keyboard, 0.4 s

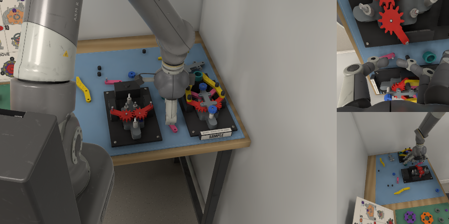R 44 819 804, 0 100 0, -5 0 100, 17, tips 0 -22 158, 30 125 157, 0 19 160, -30 123 159. Base. Camera 1658, 4 71 70, 100 -5 0

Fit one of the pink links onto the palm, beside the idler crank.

> f22
